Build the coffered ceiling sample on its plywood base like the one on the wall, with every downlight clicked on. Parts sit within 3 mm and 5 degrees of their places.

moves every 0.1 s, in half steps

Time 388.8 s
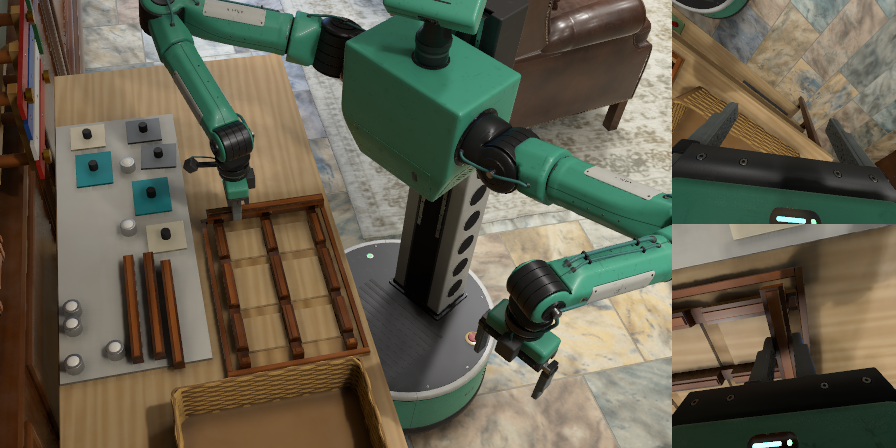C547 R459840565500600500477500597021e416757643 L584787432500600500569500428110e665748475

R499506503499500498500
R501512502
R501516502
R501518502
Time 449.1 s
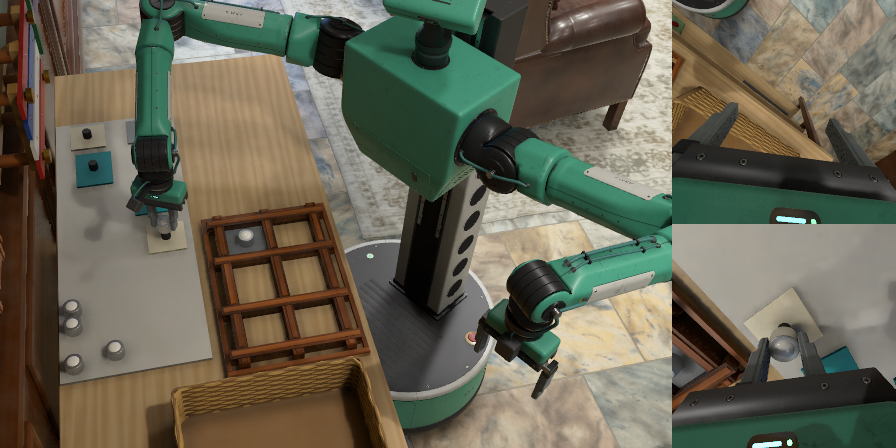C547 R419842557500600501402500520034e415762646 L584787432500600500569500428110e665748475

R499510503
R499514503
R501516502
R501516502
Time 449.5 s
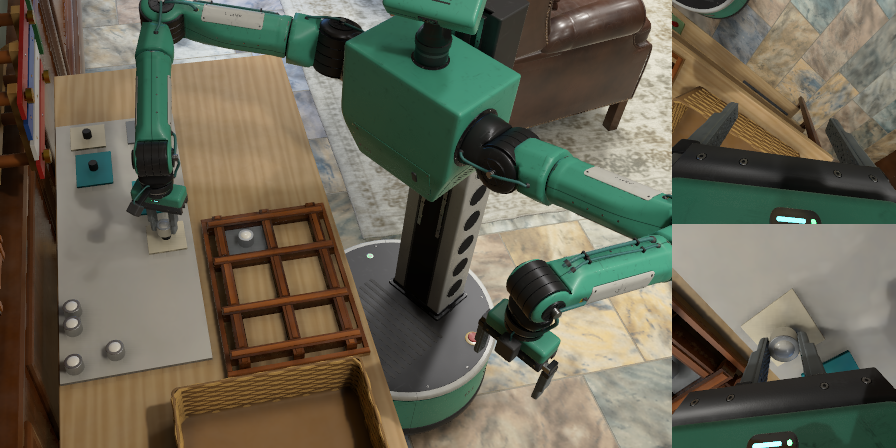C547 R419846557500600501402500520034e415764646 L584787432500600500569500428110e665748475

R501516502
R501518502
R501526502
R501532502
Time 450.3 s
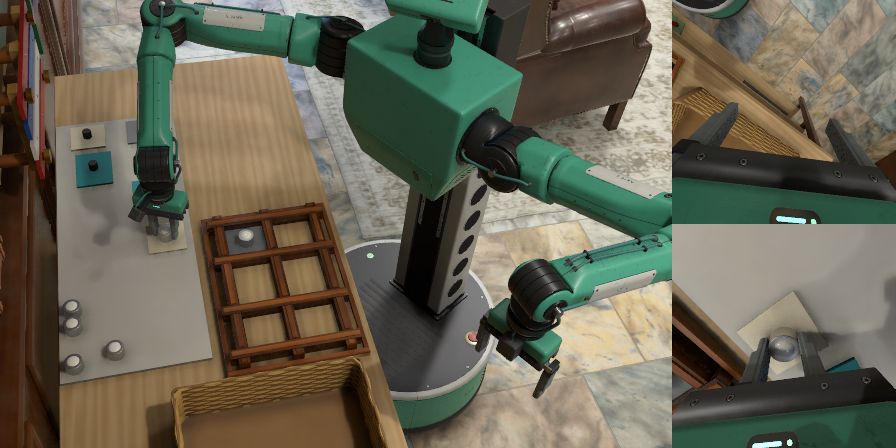C547 R419850557500600500402500520034e415766645 L585787432499600500569500428110e665748475

R501516504
R501496504e501494502
R501476504e502482506
R501456504
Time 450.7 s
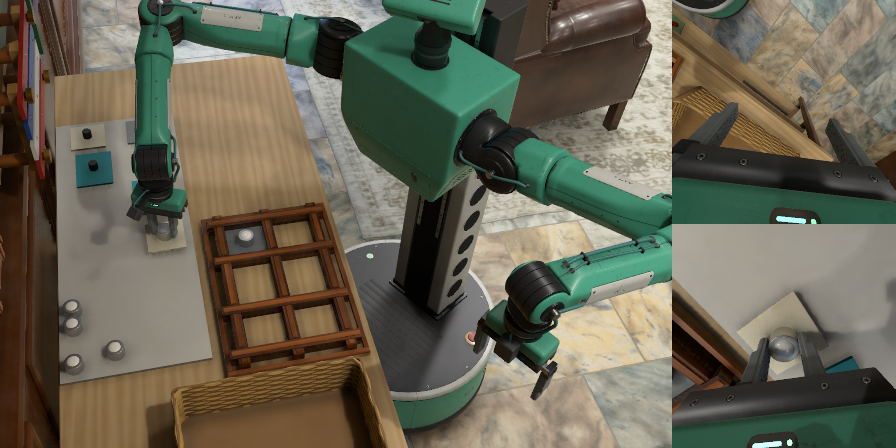C547 R419847557501600500402501520034e415765645 L584787431500600500569500428110e665748475

R503452503
R503462503
R501480502
hold
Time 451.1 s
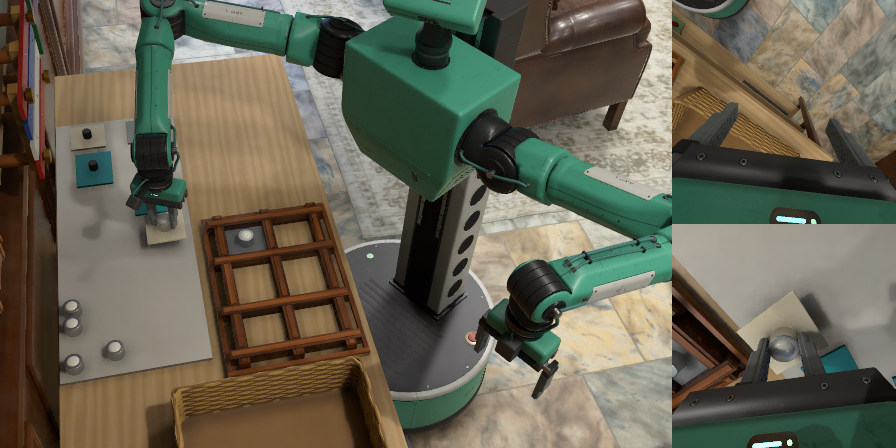C547 R419841557500600500402500520034e415762647 L584787432500600500569500428110e665748475

hold
hold
R509484503
R522472503
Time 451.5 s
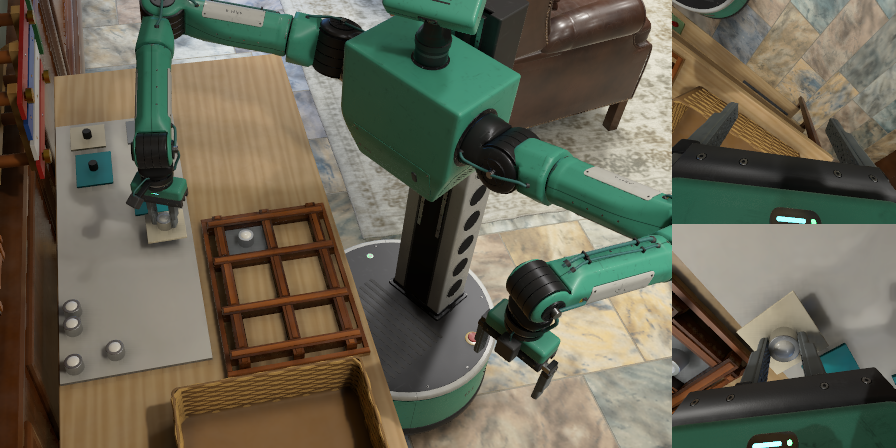C547 R420839557500600500402500520034e415761647 L584787432500600500569500428110e665748475

R551470503502502499500
R578478502504500499500
R599486502504500499500
R610494503503500497500e500486466
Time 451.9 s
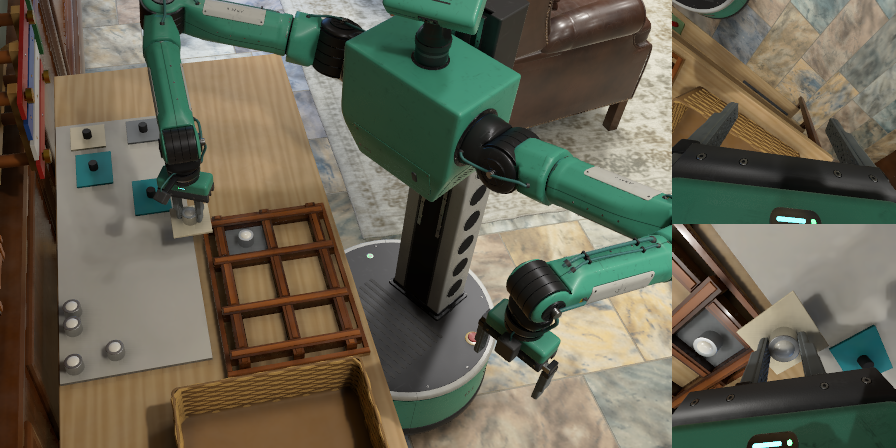C547 R437835557501600502402500521034e415759645 L584787432500600500569500428110e665748475

R614498503503500497500
R613498506503500497500
R613498506503500497500
R614500503503500497500
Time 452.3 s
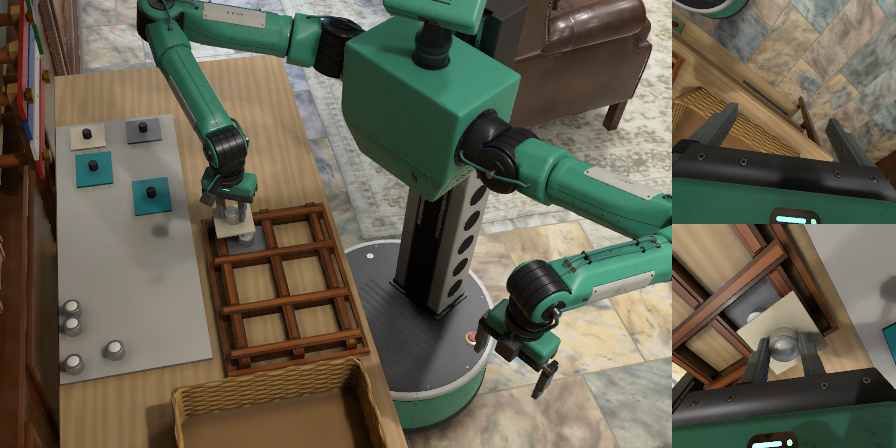C547 R461835558502600504402501521034e416757636 L584787432500600500569500428110e665748475

R614500503503500497500e505490425
R613500504503500497500e510488419
R604502505503500497500
R594506504503500497500
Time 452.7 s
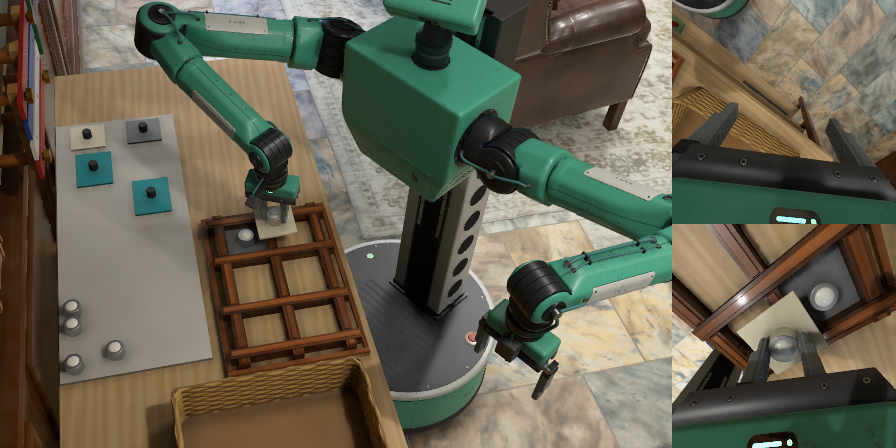C547 R484835559504600507402502521034e418755620 L584787431500600500569500428110e665748475

R570510503
R545514502
R522510503
hold
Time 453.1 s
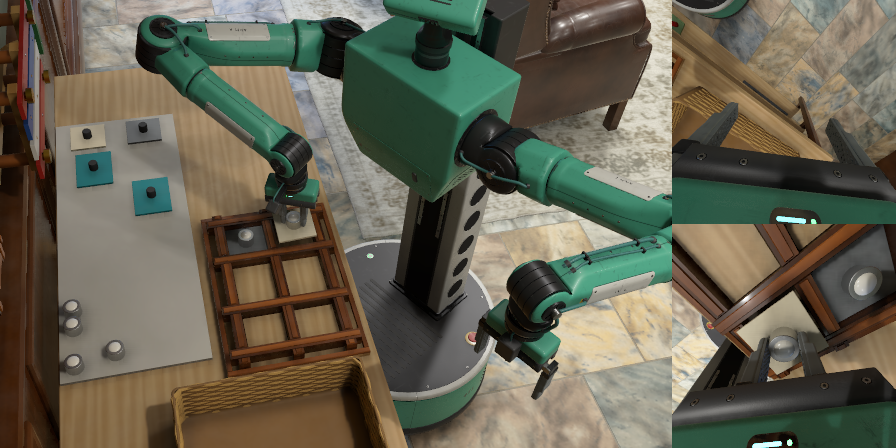C547 R492838559504600508402503521034e420756610 L584787432500600500569500428110e665748475

hold
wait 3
R499498503
hold
R499500503
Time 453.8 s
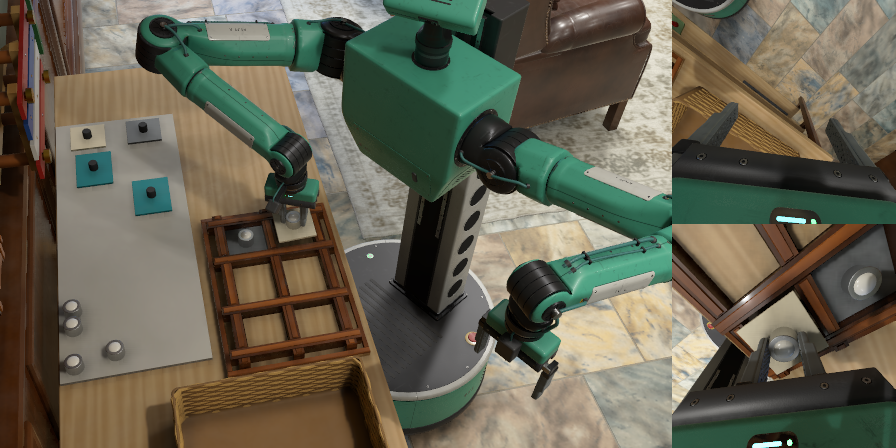C547 R492838559504600508402503521034e420756610 L584787432500600500569500428110e665748475

hold
hold
hold
R501504502
R501510502
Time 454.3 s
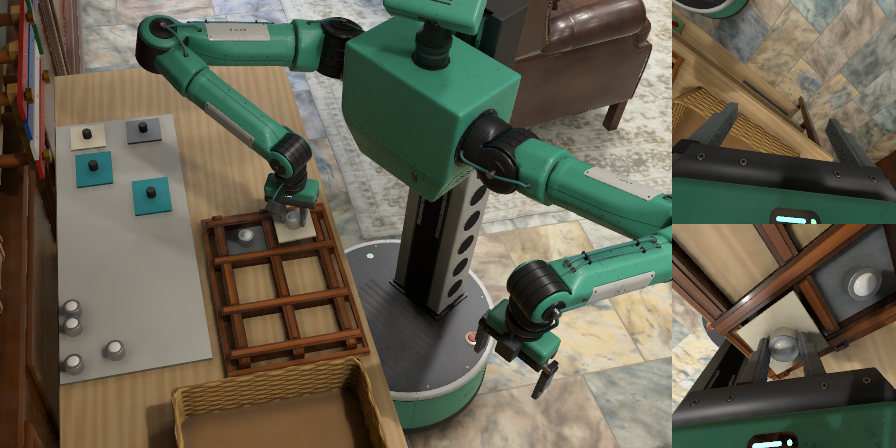C547 R492838559504600508402503521034e419757610 L584787432500600500569500428110e665748475

R501514504502500499500
R501512502
R498510501
R497506499498500501500
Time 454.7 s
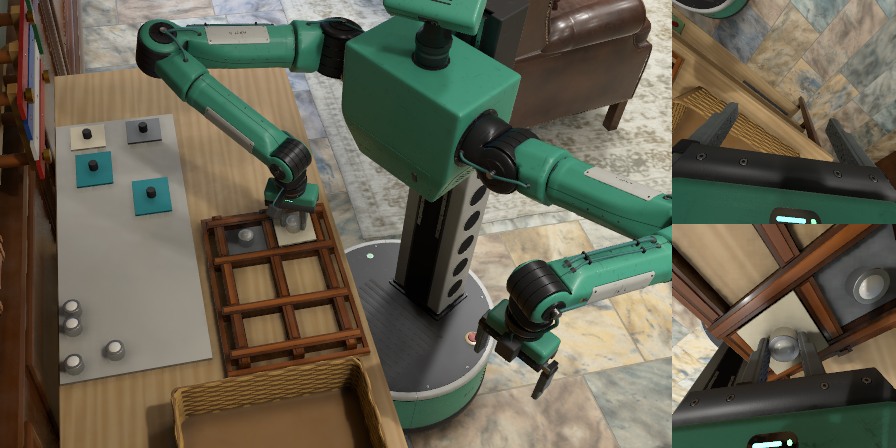C547 R492841559505600509402503521034e419758609 L584787432500600500569500428110e665748475

R497506499494500502500
R501510502491500505500
R501516504490500507500
R502520506488500508500e499502496
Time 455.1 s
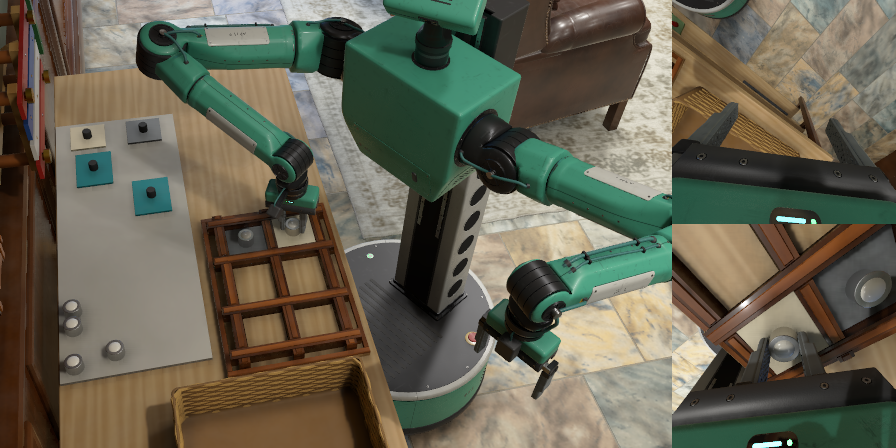C547 R491843558502600503402501521034e419760609 L584787432500600500569500428110e665748475

R502518506
R501514504
R501510502
R501508502
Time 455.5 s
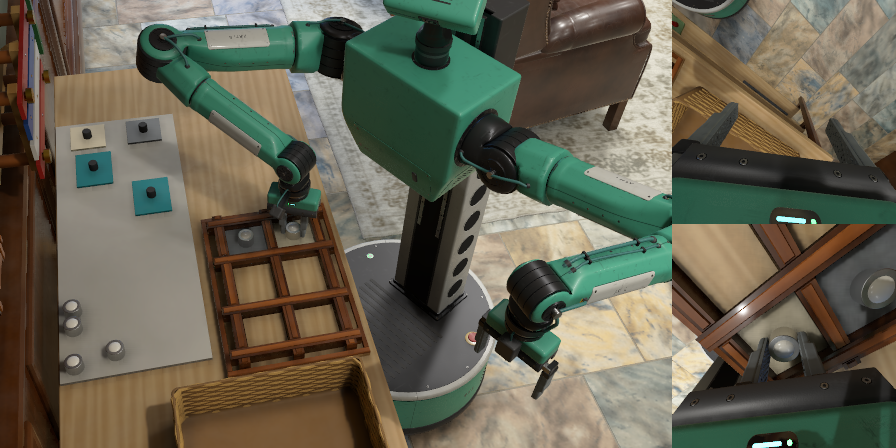C547 R492847559500600500402500521034e419761608 L584787432500600500569500428110e665748475

hold
hold
R501504504500500500512
hold
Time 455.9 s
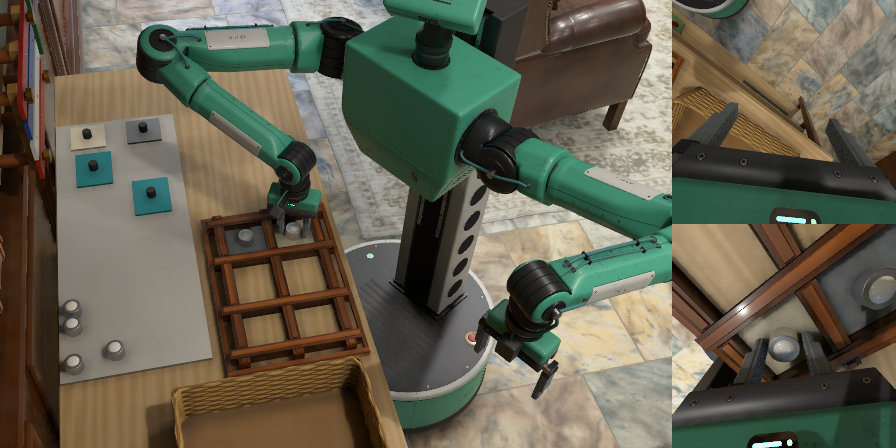C547 R492848559500600500402500521046e419761608 L584787432500600500569500428110e665748475

R501502502
hold
R501494502
R501480504
R499464503
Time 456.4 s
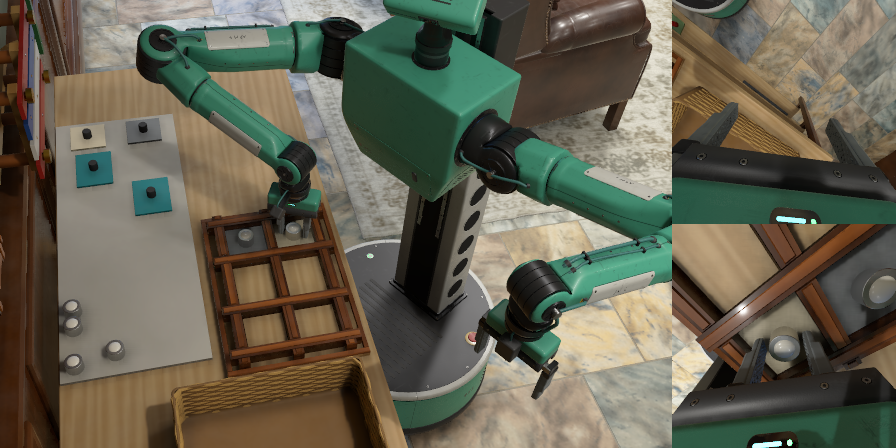C547 R492846559500600500402500521046e419760608 L584787432500600500569500428110e665748475

R491450499500506500500
R482446495500514500500
R469456487500526500500e495472531
R454474481502536499500e496482528
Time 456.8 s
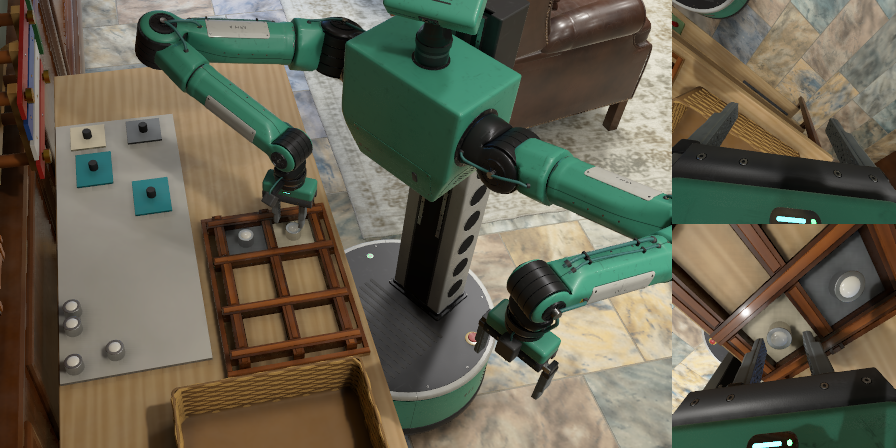C547 R488836557500600500405500530046e419754613 L584787432500600500569500428110e665748475

R447488477502540499500e493494530
R447496479501540497500e495502525
R449498478501540497500
R449500478500540500500
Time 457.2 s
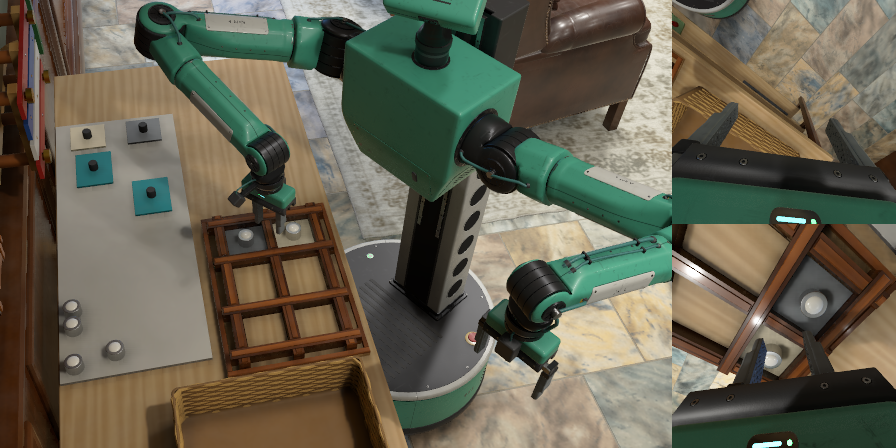C547 R477835552501600501417500556046e418754618 L584787432500600500569500428110e665748475

R449500478500540500500
R449500478500540500500
R448500477502540499500
R448502477502540499500
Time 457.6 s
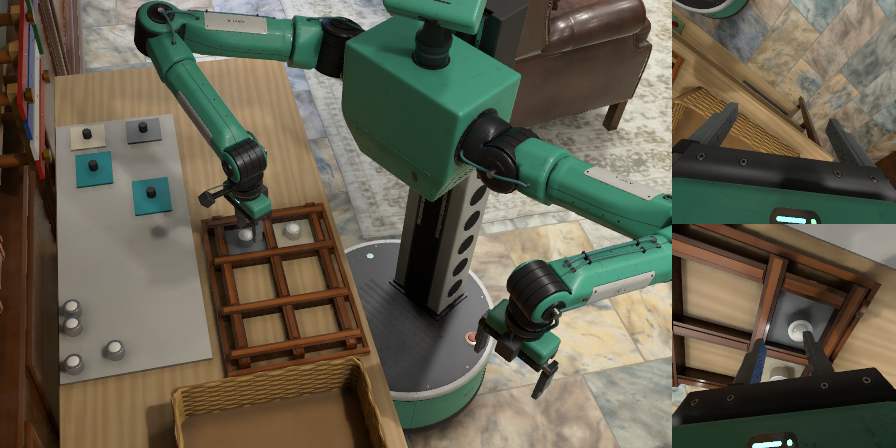C547 R466835547502600502437500578046e417755621 L584787432500600500569500428110e665748475

R447500477499540498500
R447500479499540498500
R449500478499540498500e501498502
R449500478500540500500
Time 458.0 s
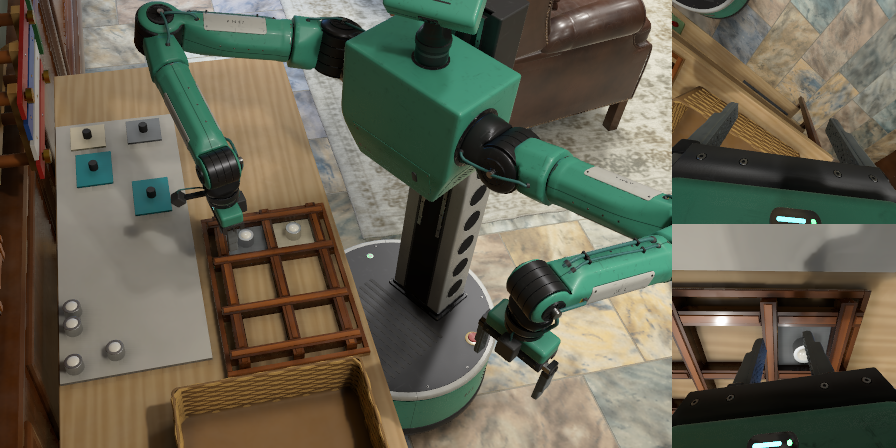C547 R455836541504600502463500593046e417756623 L584787432500600500569500428110e665748475

R448500477500540500500
R448500477499540498500
R448500477499540498500
R449500478499540498500
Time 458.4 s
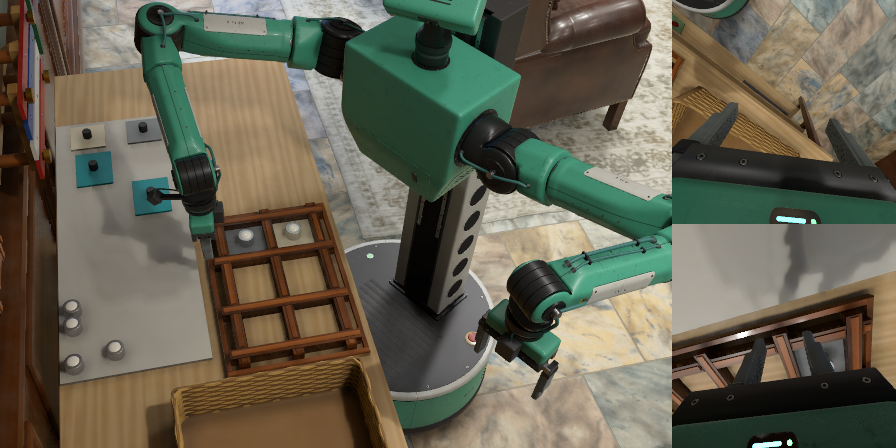C547 R445836536506600501491500600046e417757622 L584787432500600500569500428110e665748475

R448500477499540498500
R448500477499540498500
R448500477500540500500
R447500477500540500500
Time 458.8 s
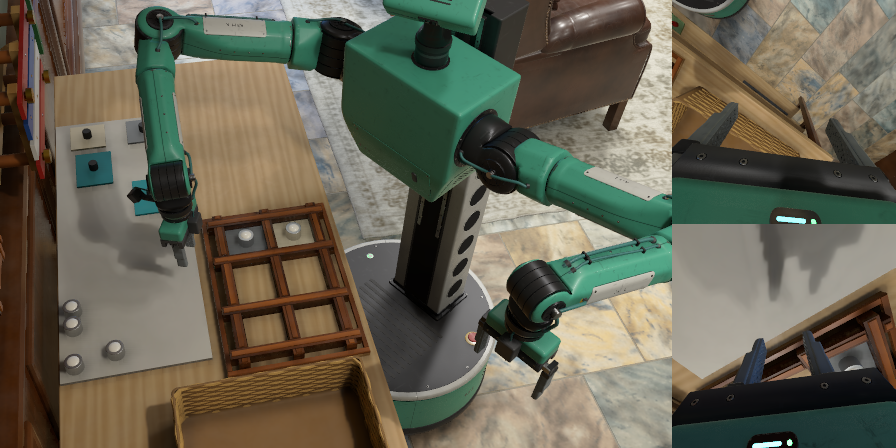C547 R434836530507600499521500598046e417758620 L584787432500600500569500428110e665748475

R448500477497540499500
R449500478497540499500
R449500478499540498500
R448500477499540498500e504502480
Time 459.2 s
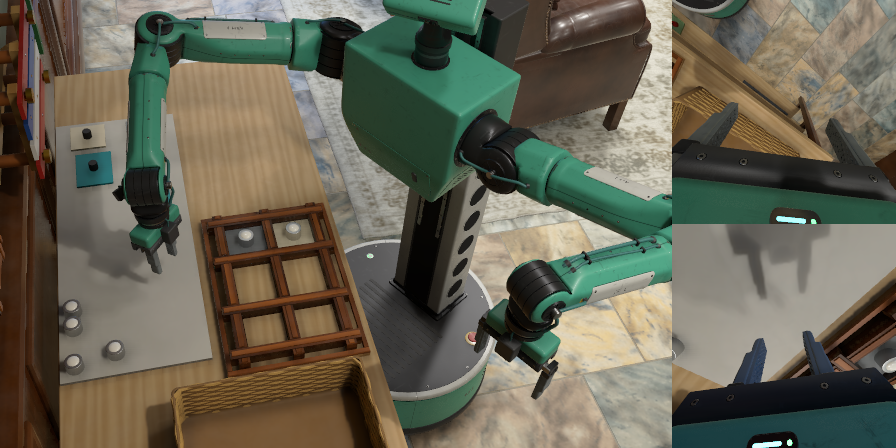C547 R423837525508600496548499588046e417760618 L584787432500600500569500428110e665748475

R447502477497540499500e504502473
R448500477498540501500
R447500477498540501500
R447500477497540499500
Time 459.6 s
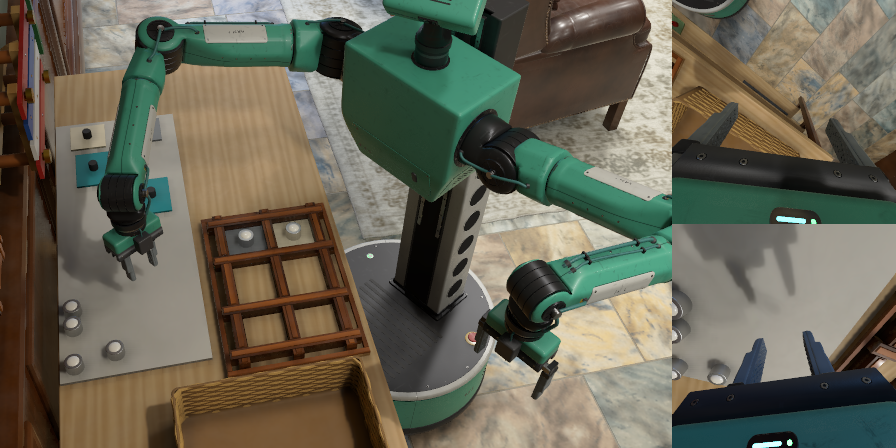C547 R412837519507600494572500570046e418760613 L584787432500600500569500428110e665748475

R448500477497540499500
R448500477498540501500
R448500477498540501500
R447500477497540499500
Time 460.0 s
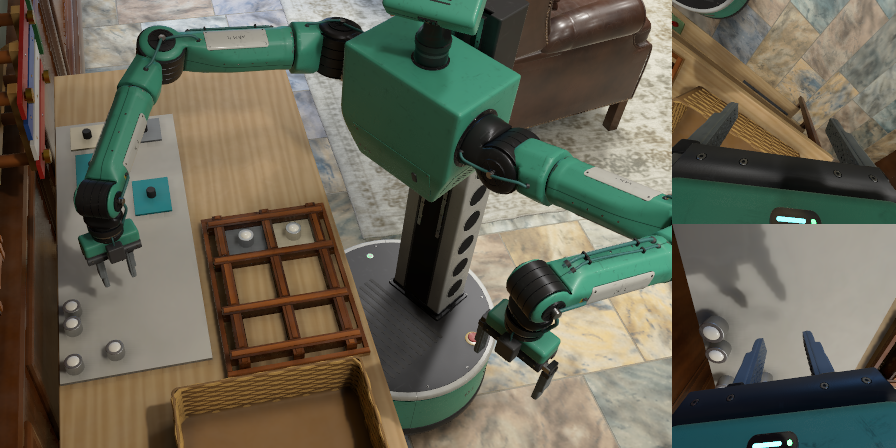C547 R401838514505599491589500546046e419762608 L584787432500600500569500428110e665748475

R447500477497540499500
R447500477498540501500
R447500477498540501500
R447500479498540501500
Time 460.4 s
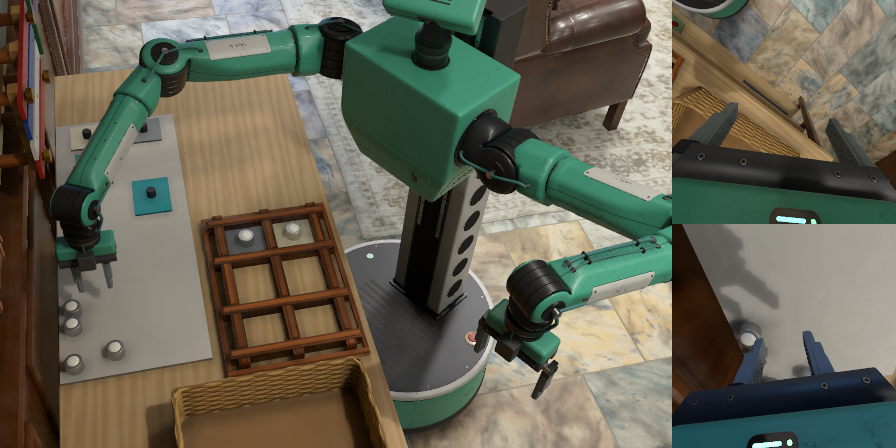C547 R389838508503599489598499518046e422765600 L584787432500600500569500428110e665748475

R449504478498540501500
R449508478496540501500
R459516484498532501500
R472518490498520501500
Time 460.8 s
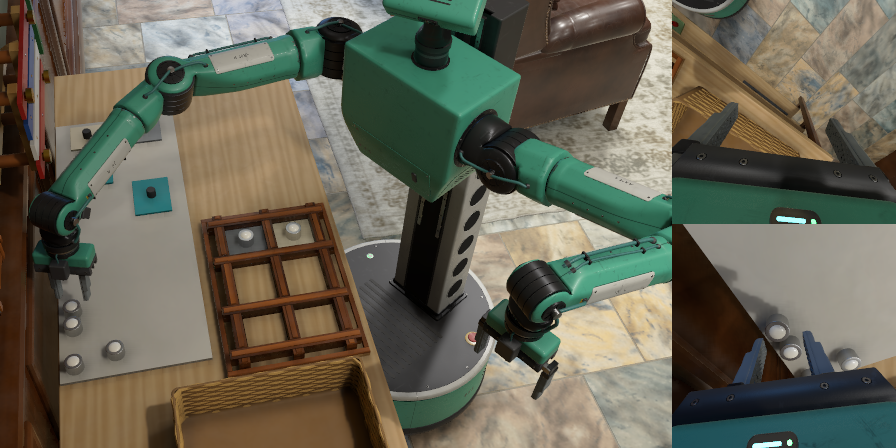C547 R379840504500599487600499491046e426770591 L584787431500600500569500428110e665748475

R488512495499510503500
hold
hold
hold
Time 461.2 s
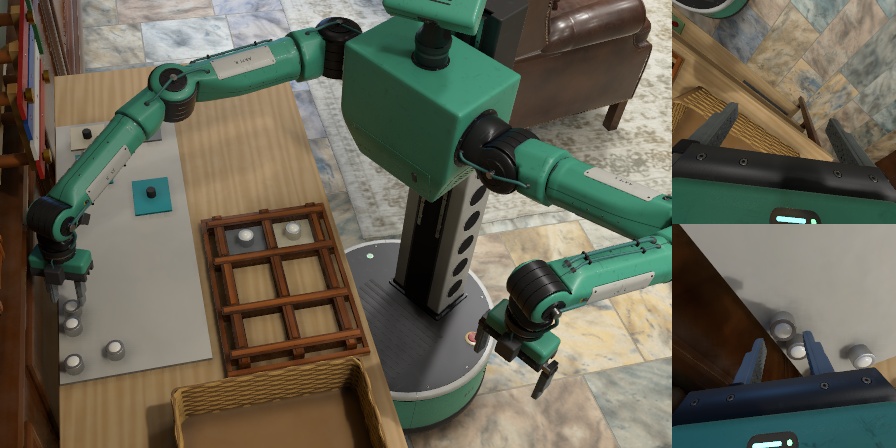C547 R378842503498599487599500487046e427771589 L584787432500600500569500428110e665748475

hold
hold
R501504504
R500510506
R500516506
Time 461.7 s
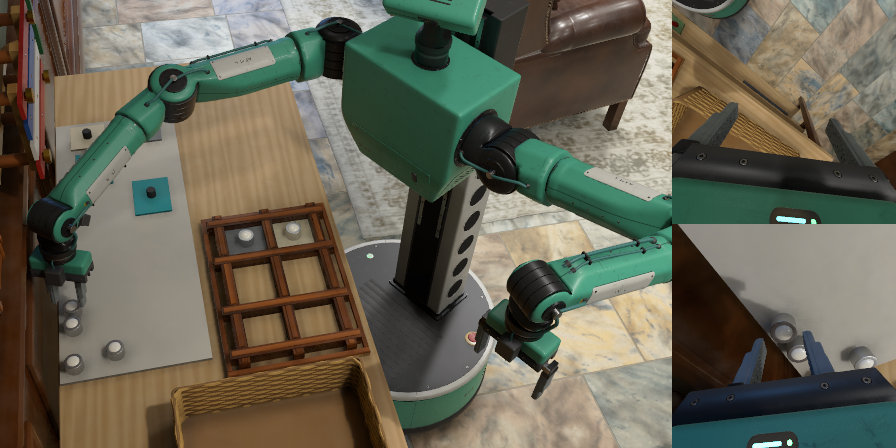C547 R377843503498599487599500487046e427772589 L584787432500600500569500428110e665748475

R501520504
R503524503
R501524504
R499522504
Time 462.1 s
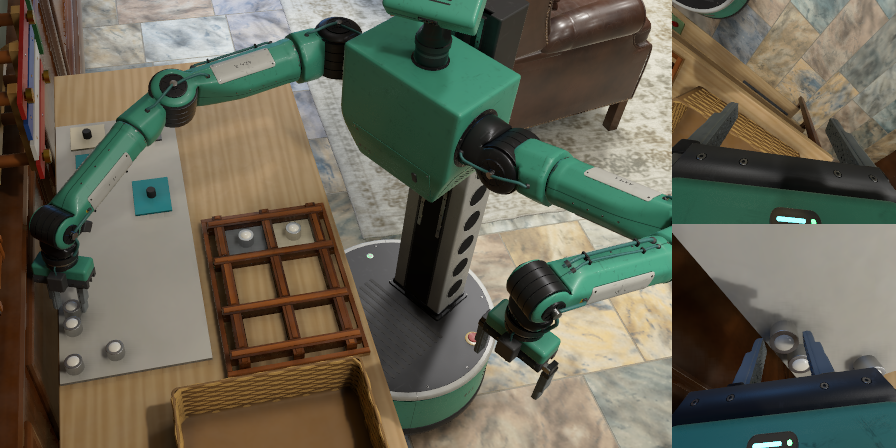C547 R377849503498599487599500487046e427774588 L584787432500600500569500428110e665748475

R501516502
R503510501
R501504504
hold
